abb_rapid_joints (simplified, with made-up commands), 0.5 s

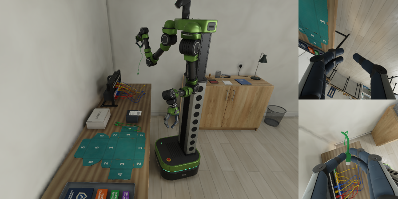R joints 64 38 127 6 -112 139, 275 -712 1354, -17 -49 -85, -88 47 -10, 7, tips 0 -13 145, 12 10 146, -12 12 147. L joints 33 -23 128 -28 -111 -35, 281 426 961, 33 34 -88, -94 6 -33, 22, tips 0 20 146, 12 -19 147, -12 -19 147. Torso joints 746. Base. Camera 662 1357 1706, -21 -86 -46, -97 24 -1
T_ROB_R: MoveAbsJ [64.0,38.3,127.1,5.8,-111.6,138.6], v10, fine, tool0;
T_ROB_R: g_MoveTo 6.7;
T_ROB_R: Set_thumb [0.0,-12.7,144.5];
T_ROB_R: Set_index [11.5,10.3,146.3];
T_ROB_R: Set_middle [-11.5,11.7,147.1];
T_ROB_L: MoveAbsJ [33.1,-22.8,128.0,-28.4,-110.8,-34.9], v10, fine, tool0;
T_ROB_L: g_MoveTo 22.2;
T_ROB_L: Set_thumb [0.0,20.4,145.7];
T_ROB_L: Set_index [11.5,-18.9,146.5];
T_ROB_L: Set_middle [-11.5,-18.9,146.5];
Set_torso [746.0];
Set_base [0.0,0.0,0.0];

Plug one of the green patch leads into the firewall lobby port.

T_ROB_R: MoveAbsJ [70.2,49.0,100.8,11.3,-107.7,160.0], v300, fine, tool0;
T_ROB_R: g_MoveTo 0.0;
T_ROB_R: Set_thumb [0.0,1.9,138.4];
T_ROB_R: Set_index [11.5,0.1,142.1];
T_ROB_R: Set_middle [-11.5,-2.0,141.6];
T_ROB_L: MoveAbsJ [33.2,-22.8,127.9,-28.4,-110.8,-35.0], v10, fine, tool0;
T_ROB_L: g_MoveTo 21.8;
T_ROB_L: Set_thumb [0.0,20.0,145.8];
T_ROB_L: Set_index [11.5,-18.7,146.8];
T_ROB_L: Set_middle [-11.5,-18.7,146.8];
